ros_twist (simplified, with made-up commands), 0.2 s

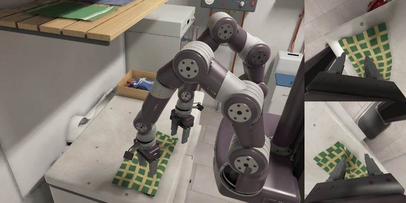R 308 -76 82, 3 6 -100, -84 54 0, 56. L 376 144 90, -4 -4 -100, 84 -54 -1, 56. Base. Camera 162 770 812, 26 -80 -54, -95 -32 2

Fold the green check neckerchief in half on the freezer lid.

right_twist: {linear: {x: 0.015, y: 0.066, z: 0.005}, angular: {x: 0.02, y: -0.04, z: -0.63}}
right_gripper: {position: 0.056}
left_twist: {linear: {x: 0.062, y: -0.055, z: 0.005}, angular: {x: 0.02, y: 0.03, z: -0.67}}
left_gripper: {position: 0.056}
cmd_vel: {linear: {x: 0.000, y: 0.000}, angular: {z: 0.00}}
